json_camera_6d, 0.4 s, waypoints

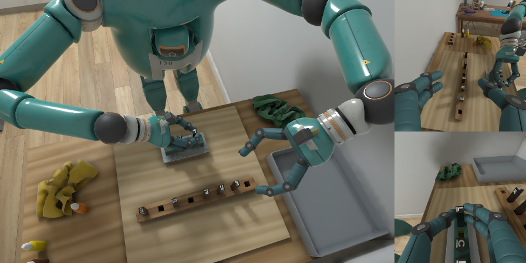R -13 6 647, 79 6 61, 26 86 -43, 9, tips 0 -14 145, 12 13 146, -12 13 146. L 118 77 447, -73 53 44, -35 -84 42, 65, tips 0 42 145, 12 -40 147, -12 -41 146. Base. Camera 1551, 3 -45 -89
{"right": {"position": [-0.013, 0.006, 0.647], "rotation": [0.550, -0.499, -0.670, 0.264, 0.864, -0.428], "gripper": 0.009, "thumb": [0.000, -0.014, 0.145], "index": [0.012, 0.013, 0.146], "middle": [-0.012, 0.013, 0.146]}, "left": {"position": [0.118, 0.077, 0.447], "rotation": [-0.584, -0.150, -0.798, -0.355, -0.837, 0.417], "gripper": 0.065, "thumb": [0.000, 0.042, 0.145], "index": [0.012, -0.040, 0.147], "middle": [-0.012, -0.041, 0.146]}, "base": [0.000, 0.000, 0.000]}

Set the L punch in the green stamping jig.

{"right": {"position": [-0.013, 0.014, 0.662], "rotation": [0.550, -0.499, -0.670, 0.263, 0.865, -0.428], "gripper": 0.000, "thumb": [0.000, -0.001, 0.140], "index": [0.012, 0.004, 0.143], "middle": [-0.012, 0.003, 0.143]}, "left": {"position": [0.118, 0.077, 0.447], "rotation": [-0.584, -0.150, -0.798, -0.355, -0.837, 0.417], "gripper": 0.065, "thumb": [0.000, 0.042, 0.145], "index": [0.012, -0.041, 0.147], "middle": [-0.012, -0.041, 0.146]}, "base": [0.000, 0.000, 0.000]}
